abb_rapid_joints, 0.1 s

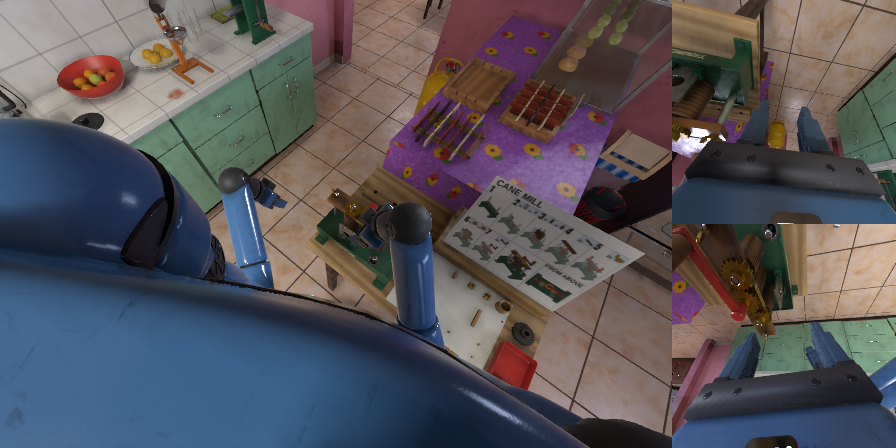R joints -41 7 132 8 -112 -31, 377 76 1147, 25 38 -89, -95 27 -15, 72. L joints 40 -3 116 21 -97 -49, 421 396 1014, 41 -11 -90, 26 97 0, 41. Torso joints 825. Base. Camera 89 26 1731, 41 19 -89, 41 -91 0
T_ROB_R: MoveAbsJ [-40.8,6.5,132.0,7.5,-112.1,-30.7], vmax, fine, tool0;
T_ROB_R: g_MoveTo 71.9;
T_ROB_L: MoveAbsJ [39.5,-3.3,116.5,20.7,-97.4,-48.8], vmax, fine, tool0;
T_ROB_L: g_MoveTo 40.8;
Set_torso [825.4];
Set_base [0.0,0.0,0.0];

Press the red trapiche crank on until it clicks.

T_ROB_R: MoveAbsJ [-43.3,3.7,135.2,6.5,-112.8,-28.7], vmax, fine, tool0;
T_ROB_R: g_MoveTo 80.1;
T_ROB_L: MoveAbsJ [39.5,-3.2,116.3,20.7,-97.4,-48.8], vmax, fine, tool0;
Set_base [0.0,0.2,0.0];
